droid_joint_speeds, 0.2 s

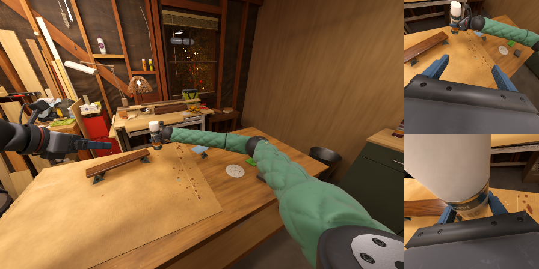R joints 72 37 -79 87 35 -40 -132, 1044 -121 1044, 82 30 -49, 35 -94 0, 65. L joints 57 46 -34 136 -111 78 31, 638 106 1294, 55 -62 -56, -72 -70 7, 100. Torso joints 746. Camera 147 -40 1532, 78 -40 -48, -45 -89 1

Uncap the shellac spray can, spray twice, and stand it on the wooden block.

[0.10, 0.27, -0.11, 0.52, 0.36, 0.09, -0.27, 0.50, 0.00, -0.10, -0.04, -0.24, 0.28, -0.15, -0.53, 0.09, 0.001]
